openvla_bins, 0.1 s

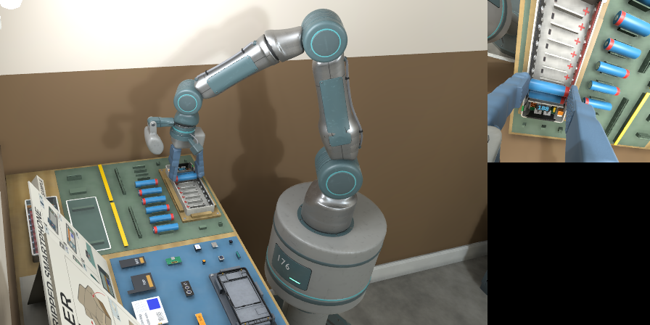R -195 36 1562, -21 83 51, -90 3 -43, 63. Base. Camera 958, 13 -82 -55

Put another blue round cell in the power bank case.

128 128 128 128 128 128 222 128 128 128
